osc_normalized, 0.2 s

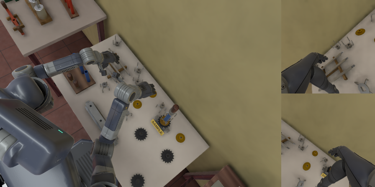R 476 67 1013, 0 0 -100, 100 0 0, 96, tips 15 -12 123, 21 106 124, 4 106 125, -13 107 122, -28 104 102. L 487 354 877, 1 9 -100, -100 6 -1, 96, tips 15 12 123, 21 -106 124, 4 -106 125, -13 -107 122, -28 -104 102. Base. Camera 162 -175 1946, 31 24 -92, 78 -62 10

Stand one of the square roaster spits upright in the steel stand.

[0.000, 0.000, 0.000, 0.000, 0.000, 0.000, -1.00, 0.000, 0.000, 0.000, 0.000, 0.000, 0.000, 0.000, 0.000, 0.000, 0.000, 0.000, 0.000, 0.000, 0.000, 0.000, 0.031, 0.094, -0.174, 0.054, 0.017, 0.013, -1.00, 0.000, 0.000, 0.000, 0.000, 0.000, 0.000, 0.000, 0.000, 0.000, 0.000, 0.000, 0.000, 0.000, 0.000, 0.000, 0.000, 0.000, 0.000]
